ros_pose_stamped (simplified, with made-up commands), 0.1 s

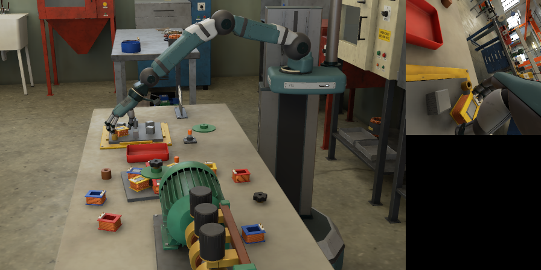R 283 -711 45, -24 -20 -95, 65 -76 0, 61, tips 15 8 125, 21 84 126, 4 84 125. Base. Camera 2146 -326 681, -94 -3 -33, -3 100 -1
pose: {position: {x: 0.2830, y: -0.7105, z: 0.0451}, orientation: {x: 0.927, y: 0.340, z: -0.149, w: 0.054}}
gripper: {position: 0.0607}
thumb: {thumb_x: 0.0150, thumb_y: 0.0082, thumb_z: 0.1246}
index: {index_x: 0.0212, index_y: 0.0844, index_z: 0.1258}
middle: {middle_x: 0.0036, middle_y: 0.0836, middle_z: 0.1251}
base: {forward: 0.0000, left: 0.0000, turn_left: 0.000}

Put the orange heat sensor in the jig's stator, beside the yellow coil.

pose: {position: {x: 0.2830, y: -0.7106, z: 0.0450}, orientation: {x: 0.927, y: 0.340, z: -0.149, w: 0.054}}
gripper: {position: 0.0613}
thumb: {thumb_x: 0.0149, thumb_y: 0.0090, thumb_z: 0.1246}
index: {index_x: 0.0212, index_y: 0.0857, index_z: 0.1257}
middle: {middle_x: 0.0037, middle_y: 0.0847, middle_z: 0.1252}
